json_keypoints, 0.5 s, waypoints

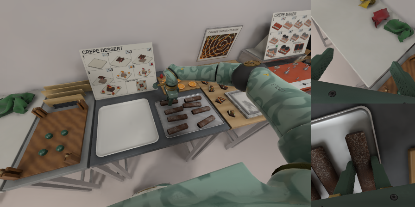R 546 -219 21, 0 -1 -100, 100 -3 0, 29. L 240 642 372, 58 50 -65, 65 -76 -1, 102. Base. Head -15 50. Camera 127 -20 549, 62 -17 -77, -26 -97 0
{"right": {"points": [546.4, -218.2, 141.3, 521.5, -218.2, 21.4, 570.2, -219.7, 21.2]}, "left": {"points": [170.3, 581.8, 449.4, 279.4, 594.8, 371.4, 200.3, 688.2, 372.4]}, "base": [0.0, 0.0, 0.000], "head": [-0.262, 0.873]}

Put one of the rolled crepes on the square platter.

{"right": {"points": [547.4, -218.5, 175.3, 522.3, -218.5, 55.7, 569.3, -219.4, 55.0]}, "left": {"points": [170.5, 583.6, 449.5, 279.1, 594.8, 370.7, 201.4, 689.2, 371.9]}, "base": [0.2, 0.0, 0.000]}
